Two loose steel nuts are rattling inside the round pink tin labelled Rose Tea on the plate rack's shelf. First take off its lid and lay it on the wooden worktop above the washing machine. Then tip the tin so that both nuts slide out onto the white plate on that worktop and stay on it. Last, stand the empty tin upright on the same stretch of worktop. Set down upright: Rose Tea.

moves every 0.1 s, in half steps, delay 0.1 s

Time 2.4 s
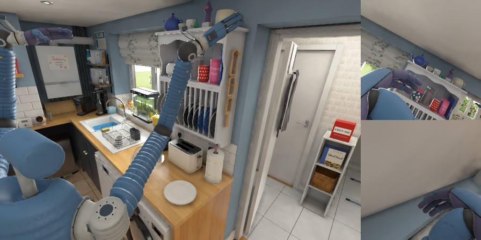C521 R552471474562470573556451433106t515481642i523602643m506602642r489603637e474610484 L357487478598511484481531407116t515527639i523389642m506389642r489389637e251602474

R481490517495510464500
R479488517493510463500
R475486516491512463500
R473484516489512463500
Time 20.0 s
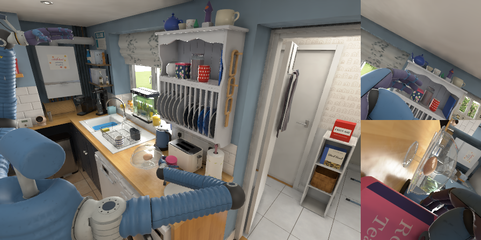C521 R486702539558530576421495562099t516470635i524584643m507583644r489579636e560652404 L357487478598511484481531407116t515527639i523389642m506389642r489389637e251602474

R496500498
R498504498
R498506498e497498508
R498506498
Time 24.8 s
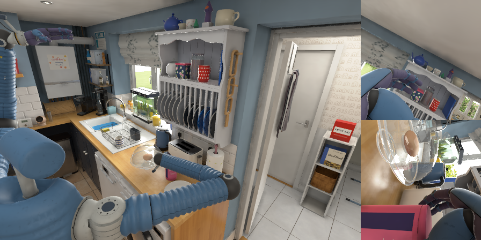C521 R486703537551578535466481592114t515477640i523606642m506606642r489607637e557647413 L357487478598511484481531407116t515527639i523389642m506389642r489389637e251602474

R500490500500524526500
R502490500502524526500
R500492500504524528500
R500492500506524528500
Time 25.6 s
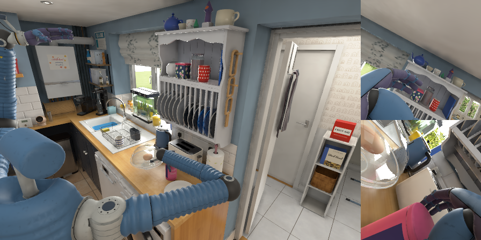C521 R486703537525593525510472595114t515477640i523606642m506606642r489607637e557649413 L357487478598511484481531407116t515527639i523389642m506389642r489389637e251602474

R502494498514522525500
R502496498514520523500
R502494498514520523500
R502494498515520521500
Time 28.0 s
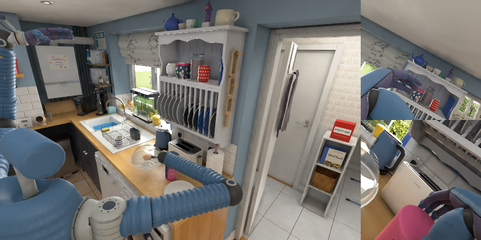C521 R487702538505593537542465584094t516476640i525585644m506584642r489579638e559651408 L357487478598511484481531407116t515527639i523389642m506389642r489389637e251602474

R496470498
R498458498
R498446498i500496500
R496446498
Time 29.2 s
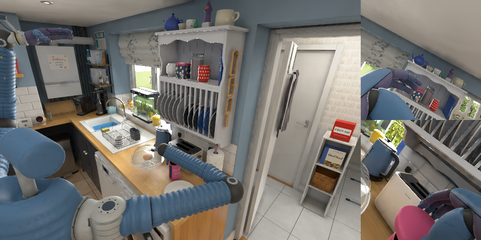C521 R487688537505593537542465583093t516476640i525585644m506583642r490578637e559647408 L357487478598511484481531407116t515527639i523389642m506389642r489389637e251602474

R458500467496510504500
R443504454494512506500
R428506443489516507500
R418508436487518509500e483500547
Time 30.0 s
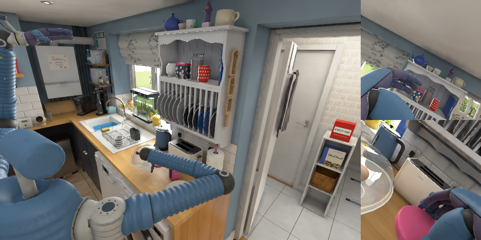C521 R462696517501597525563480575093t516476640i525585644m506583642r490578637e553648422 L357487478598511484481531407116t515527639i523389642m506389642r489389637e251602474

R473588480487520511500
R481596487487520509500e484538525
R489592491487518507500e487536519
R490580495491514507500e489530513
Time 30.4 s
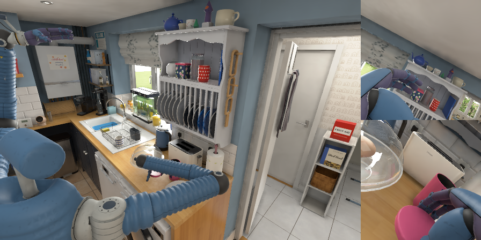C521 R458715513497599515574492566093t516476640i525585644m506583642r490578637e549655429 L357487478598511484481531407116t515527639i523389642m506389642r489389637e252602474

R492568493496508504500
R494548496498504502500
R496530498
R498516498
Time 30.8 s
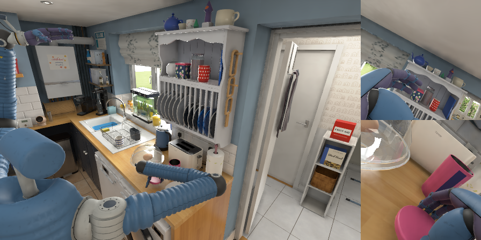C521 R457729513495599512578497562093t516476640i525585644m506583642r490578637e547661432 L357487478598511484481531407116t515527639i523389642m506389642r489389637e251602474

R498508498
hold
hold
hold
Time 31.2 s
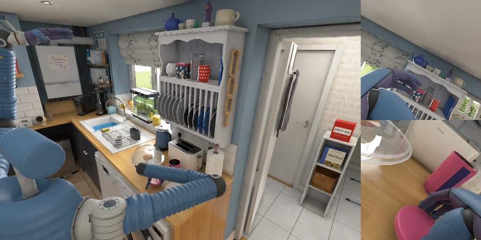C521 R457731513495599512578497562093t516476640i525585644m506583642r490578637e547662432 L357487478598511484481531407116t515527639i523389642m506389642r489389637e251602474

Rt500503501i500498500m500499500r500499500
Rt500501500i500500501m500499500r500499500
Rt500499500i500501500m500501500r500501500
hold
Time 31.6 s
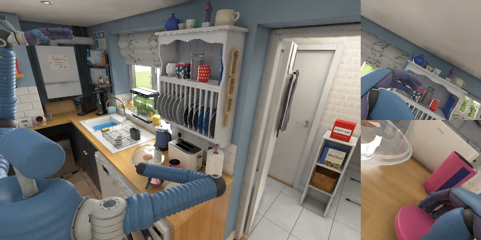C521 R457731513495599512578497562096t516474639i525587645m506584643r490579637e547662432 L357487478598511484481531407116t515527639i523389642m506389642r489389637e251602474

Ri500501499m500501500r500501500
Rt500499500m500502500r500502500
Rt500496499i500505500m500505500r500505500
Rt500497499i499511499m500511500r500512500
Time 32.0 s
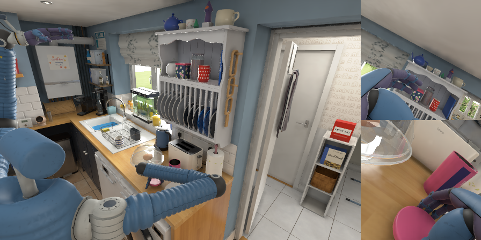C521 R457731513495599512578497562098t516474639i525588644m506586642r490581637e547662432 L357487478598511484481531407116t515527639i523389642m506389642r489389637e251602474

Rt500499500i499516499m500517500r500518500
Ri499518498m500520499r500520500
Ri499512499r500517500
Rm500507500r500511500
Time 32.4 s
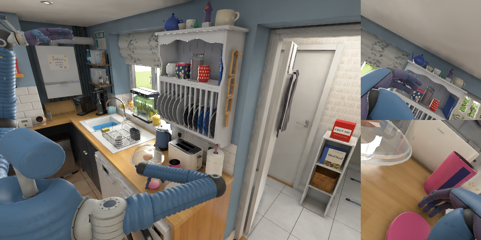C521 R457731513495599512578497562116t516473639i524608643m506607642r490603637e547662432 L357487478598511484481531407116t515527639i523389642m506389642r489389637e251602474

Rr500506500
hold
hold
hold
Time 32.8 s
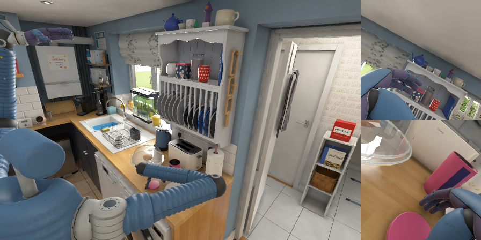C521 R457731513495599512578497562116t516472638i523611642m506611642r489612638e547662432 L357487478598511484481531407116t515527639i523389642m506389642r489389637e251602474

hold
hold
hold
hold
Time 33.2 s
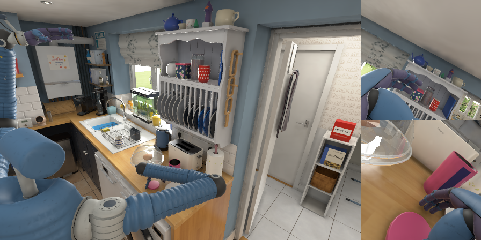C521 R457731513495599512578497562116t516472638i523611642m506611642r489612638e547662432 L357487478598511484481531407116t515527639i523389642m506389642r489389637e251602474

hold
hold
hold
hold
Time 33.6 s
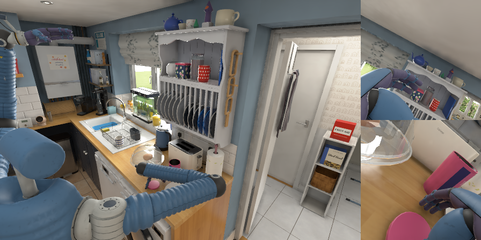C521 R457731513495599512578497562116t516472638i523611642m506611642r489612638e547662432 L357487478598511484481531407116t515527639i523389642m506389642r489389637e251602474

R498490498
R498480498
R498470498
R498462496502500500500
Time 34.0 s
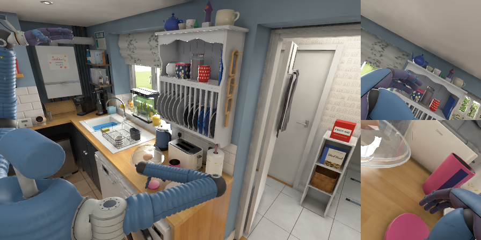C521 R457729513495599512578497563116t516472638i523611642m506611642r489612638e547662432 L357487478598511484481531407116t515527639i523389642m506389642r489389637e251602474

R501456492506502502500
R505454486512504505500e518486471
R511458481520508507500e525486458
R516462477525510510500
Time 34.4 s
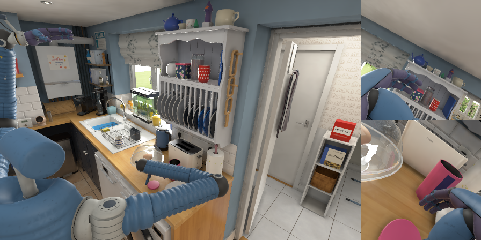C521 R458720511492598518579495561116t516472638i523611642m506611642r489612638e549659429 L357487478598511483481531407116t515527639i523389642m506389642r489389637e251602474

R520466475529510512500
R520468473533510514500
R520470471533512512500
R520470473533512512500
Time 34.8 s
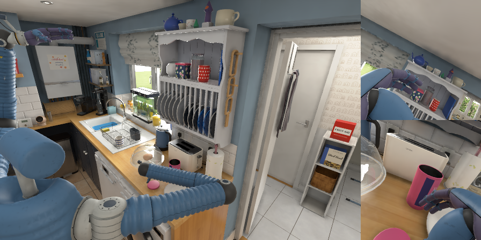C521 R462713508486590540585490552116t516472638i523611643m506611642r490612638e555658416 L357487478598511484481531407116t515527639i523389642m506389642r489389637e251602474

R523474480533510512500
R529480486533510514500
R540486497533512514500
R549494509533512512500
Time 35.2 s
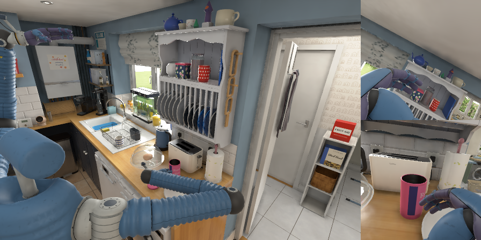C521 R468708506482576562590487542116t516472638i523611643m506611642r490612638e560658403 L357487478598511484481531407116t515527639i523389642m506389642r489389637e251602474

R557500518533510512500
R560504524533510514500
R562504526533512514500
R562504528533512512500
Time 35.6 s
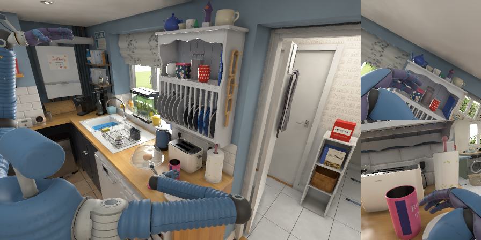C521 R481708511480558579594488532116t516472638i523611643m506611642r490612638e563658391 L357487478598511484481531407116t515527639i523389642m506389642r489389637e251602474

R551502522527510510500
R527500512516506505500
R512498505508502503500
R508498503506502502500
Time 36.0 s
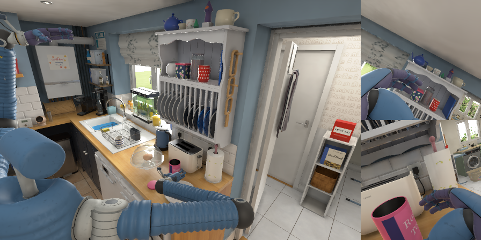C521 R490708516482543588596489525116t516472638i523611643m506611642r490612638e564658386 L357487478598511484481531407116t515527639i523389642m506389642r489389637e251602474

R508498501
R504498502504502500500e500514498
R504496504506502502500e496526498
R504498504506502502500e499530492
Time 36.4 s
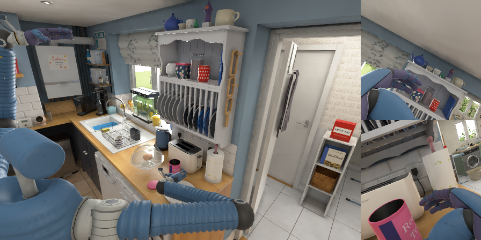C521 R492708517482540590597490523116t516472638i523611643m506611642r490612638e564659385 L357487478598511484481531407116t515527639i523389642m506389642r489389637e251602474

R506496502506502502500e499526490
R510498501506502502500e499526486
R510496503506502502500e497532486
R510496505506502500500e495538488
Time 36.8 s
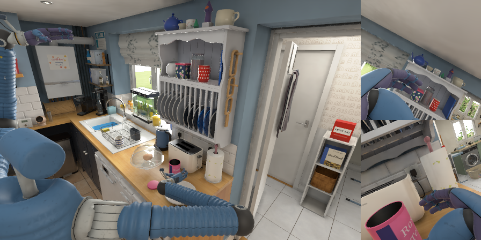C521 R494708518483536592597491522116t516472638i523611643m506611642r490612638e564664383 L357487478598511484481531407116t515527639i523389642m506389642r489389637e251602474

R510498505506502500500e495538488
R506498500e497524492
hold
R498494498502500500500
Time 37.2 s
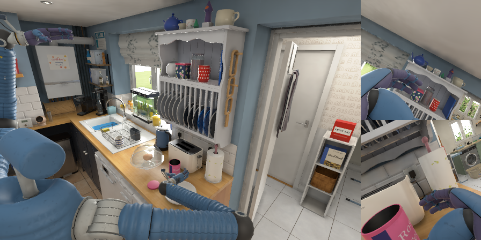C521 R496708519484533593597491521116t516472638i523611643m506611642r490612638e564670380 L357487478598511484481531407116t515527639i523389642m506389642r489389637e251602474

hold
hold
hold
hold
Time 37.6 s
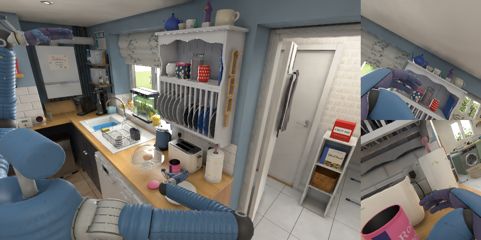C521 R496708519483533593597491521116t516472638i523611643m506611642r490612638e564670380 L357487478598511484481531407116t515527639i523389642m506389642r489389637e251602474

hold
hold
hold
hold
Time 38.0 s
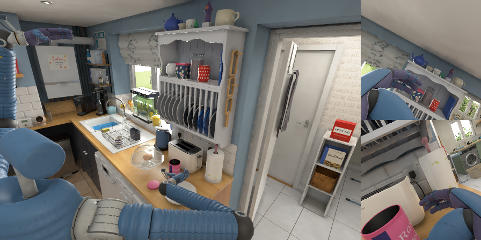C521 R496708519483532593597491520116t516472638i523611643m506611642r490612638e564670380 L357487478598511484481531407116t515527639i523389642m506389642r489389637e251602474

hold
hold
hold
hold
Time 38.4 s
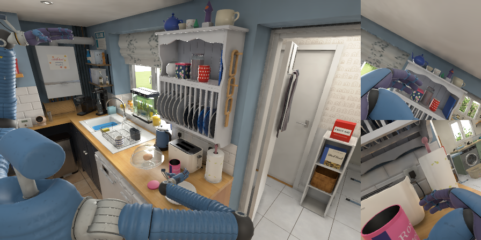C521 R496708519483532593597491521116t516472638i523611643m506611642r490612638e564670380 L357487478598511484481531407116t515527639i523389642m506389642r489389637e251602474

hold
hold
hold
hold
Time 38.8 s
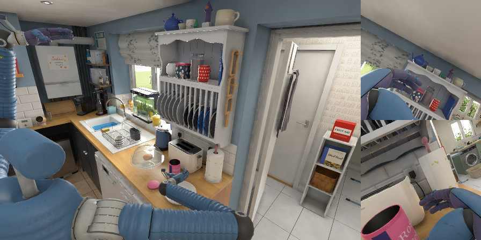C521 R496708519483532593597491521116t516472638i523611643m506611642r490612638e564670380 L357487478598511484481531407116t515527639i523389642m506389642r489389637e251602474

hold
hold
hold
hold
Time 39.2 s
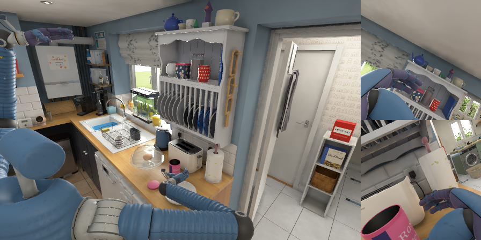C521 R496708519483532593597491521116t516472638i523611643m506611642r490612638e564670380 L357487478598511484481531407116t515527639i523389642m506389642r489389637e251602474

hold
hold
hold
hold
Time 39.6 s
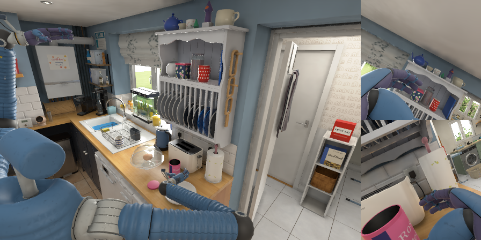C521 R496708519483532593597491521116t516472638i523611643m506611642r490612638e564670380 L357487478598511484481531407116t515527639i523389642m506389642r489389637e251602474

hold
hold
hold
hold
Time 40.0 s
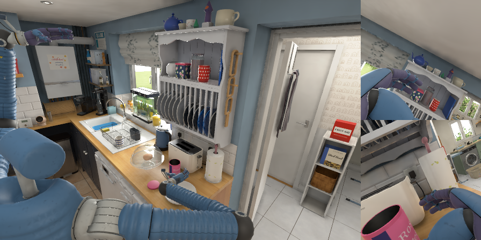C521 R496708519483532593597491521116t516472638i523611643m506611642r490612638e564670380 L357487478598511484481531407116t515527639i523389642m506389642r489389637e251602474

hold
hold
hold
hold
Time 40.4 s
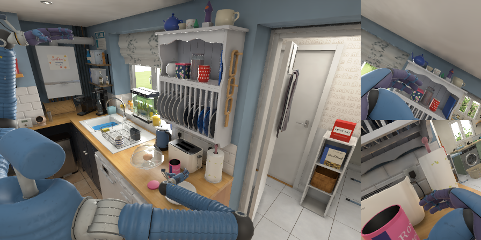C521 R496708519483532593597491521116t516472638i523611643m506611642r490612638e564670380 L357487478598511484481531407116t515527639i523389642m506389642r489389637e251602474

hold
hold
hold
hold
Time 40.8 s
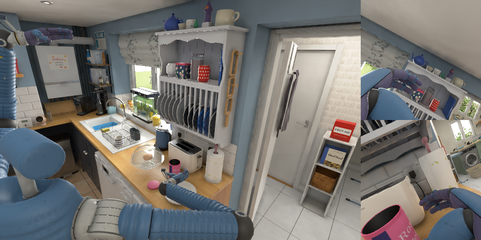C521 R496708519483532593597491521116t516472638i523611643m506611642r490612638e564670380 L357487478598511484481531407116t515527639i523389642m506389642r489389637e251602474

hold
hold
hold
hold
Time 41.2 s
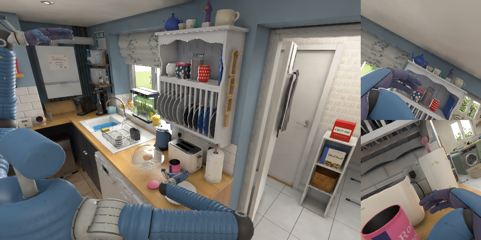C521 R496708519483532593597491521116t516472638i523611643m506611642r490612638e564670380 L357487478598511484481531407116t515527639i523389642m506389642r489389637e251602474

hold
hold
hold
hold
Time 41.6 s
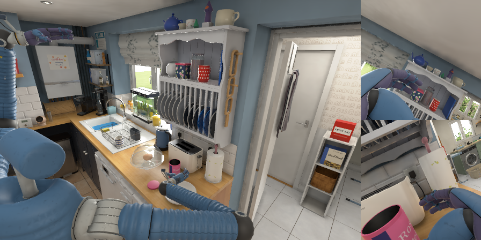C521 R496708519483532593597491521116t516472638i523611643m506611642r490612638e564670380 L357487478598511484481531407116t515527639i523389642m506389642r489389637e251602474

hold
hold
hold
hold
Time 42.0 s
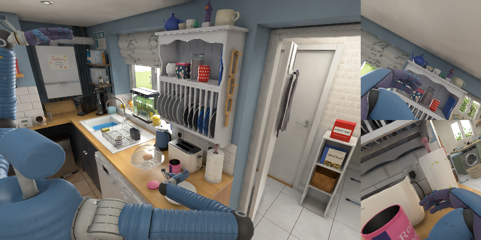C521 R496708519483532593597491521116t516472638i523611643m506611642r490612638e564670380 L357487478598511484481531407116t515527639i523389642m506389642r489389637e251602474

hold
hold
hold
hold
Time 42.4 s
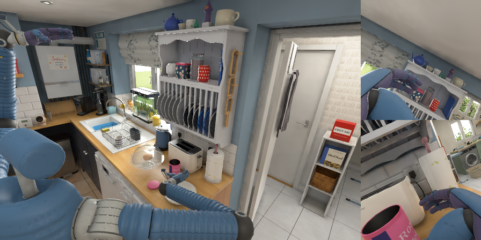C521 R496708519483532593597491521116t516472638i523611643m506611642r490612638e564670380 L357487478598511484481531407116t515527639i523389642m506389642r489389637e251602474

hold
hold
hold
hold
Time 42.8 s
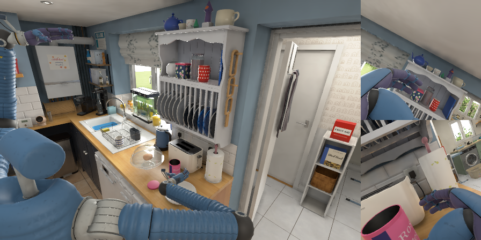C521 R496708519483532593597491521116t516472638i523611643m506611642r490612638e564670380 L357487478598511484481531407116t515527639i523389642m506389642r489389637e251602474

hold
R496502506
R493506516
R488514531500502500500
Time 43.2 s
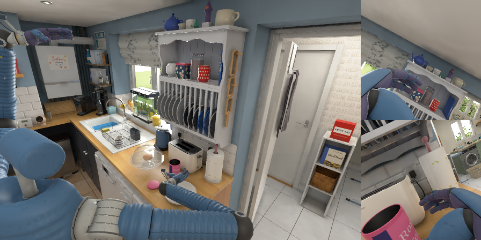C521 R496709520483532593597491521116t516472638i523611643m506611642r490612638e563670380 L357487478598511484481531407116t515527639i523389642m506389642r489389637e251602474

R485522545
R485524549
R487520545
R489512537
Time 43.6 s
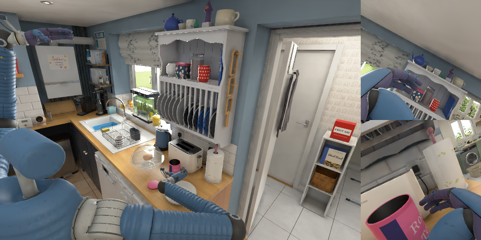C521 R494714530484533593598491520116t516472638i523611643m506611642r490612638e560681386 L357487478598511484481531407116t515527639i523389642m506389642r489389637e251602474

R492508532
R492504528
R494502524e488518523
R493500518
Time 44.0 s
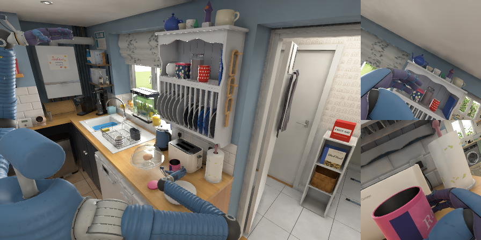C521 R492717537484533593598491520116t516472638i523611643m506611642r490612638e557689392 L357487478598511484481531407116t515527639i523389642m506389642r489389637e251602474

R495498510
hold
R498496500
hold
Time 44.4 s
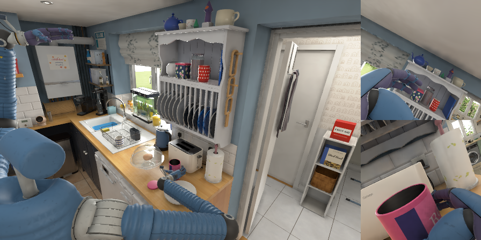C521 R492717539484533593598491520116t516472638i523611643m506611642r490612638e556690394 L357487478598511484481531407116t515527639i523389642m506389642r489389637e251602474

hold
hold
Rt500502501i500497500m500491501r500493501
Rt500505502i501490502m501490501r499490502
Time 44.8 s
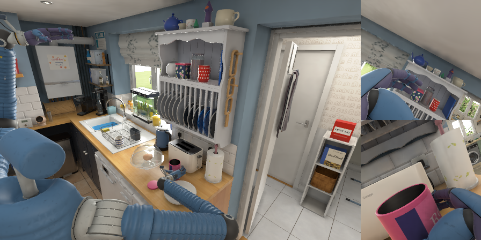C521 R492717539484533593598491520116t516472638i523611643m506611642r490611638e555690394 L357487478598511484481531407116t515527639i523389642m506389642r489389637e251602474

Rt500504502i504490502m501490501r498490502
Ri504490502m501490500r498490501
Rt500502501i502490501m500490500r499490501
Ri500490501m500491500r500491500
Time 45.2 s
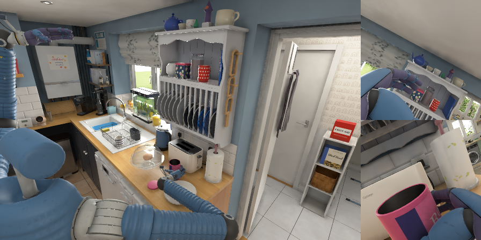C521 R492717539484533593598491520105t516477640i527598645m507596643r487597640e555690394 L357487478598511484481531407116t515527639i523389642m506389642r489389637e251602474

Rt500503500i499490500m500492500r501491500
Rt500502501i499490500m500492500r501491500
Rt500502501i499490500m500493500r501491499
Rt500502501i499490499m500493500r500491499
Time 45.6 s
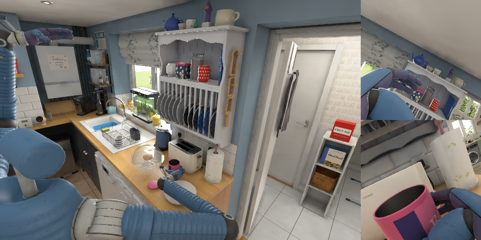C521 R492717539484533593598491520090t516479641i526585645m507585644r488585640e555690394 L357487478598511484481531407116t515527639i523389642m506389642r489389637e251602474

Ri499491499m500493500r500491499
Rt500503500i498491499r500491499
Rt500503500r501491499
R498494496t500503500
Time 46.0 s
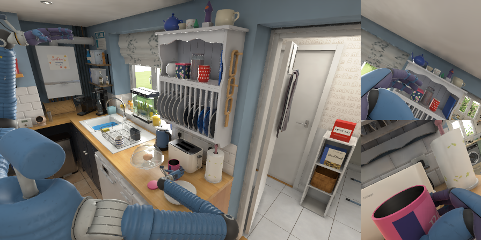C521 R492717539484532593598491520097t516471637i526582645m507583644r488582640e556690394 L357487478598511484481531407116t515527639i523389642m506389642r489389637e251602474

R498490496498498500500t500507502i499491499
R500480494494496500500t500507502
R503470492492494497500
R509464487486490495500
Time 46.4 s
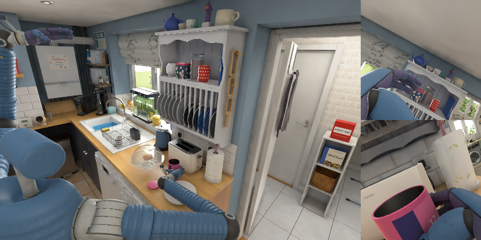C521 R492715539483535592597491522102t516465633i525582645m507582644r488582640e556688393 L357487478598511484481531407116t515527639i523389642m506389642r489389637e251602474

R511462481480486495500
R516462477476482494500
R518466473472478492500
R520468471471476490500
